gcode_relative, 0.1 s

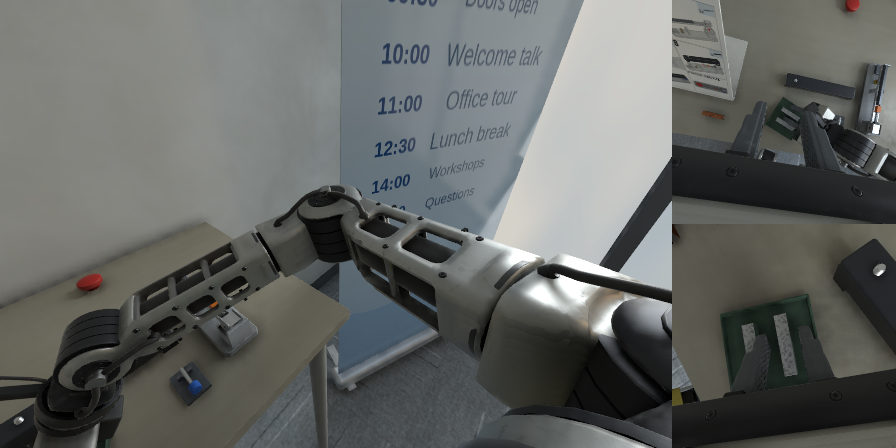R 412 149 779, 8 55 -83, 99 -14 0, 32. L 389 201 1095, 46 11 -88, 23 -97 0, 36. Base. Camera 110 -56 1207, 67 -53 -52, -62 -78 0

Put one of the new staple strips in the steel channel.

T1 G91 G1 X-0.2 Y0.0 Z-0.5
